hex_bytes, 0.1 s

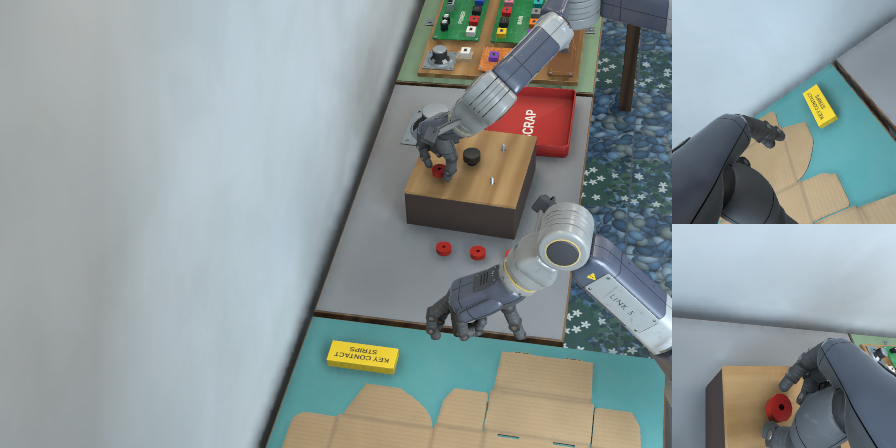R 65 1188 1426, -1 100 0, -60 -1 80, 20, tips 15 22 124, 16 72 125, 6 43 74, -10 40 66, -21 39 60. L 91 1125 982, 0 100 0, 99 0 -17, 96, tips 15 12 123, 23 -106 124, 6 -106 125, -10 -40 66, -21 -39 60. Base. Camera 1288, -7 67 74, 100 10 0

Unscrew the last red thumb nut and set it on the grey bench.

7FD7FA8058027F298EDDA80080080080D7B3800800800800800800800800800800800800800800800800000800800800800800800800800800800800800800800800800800800
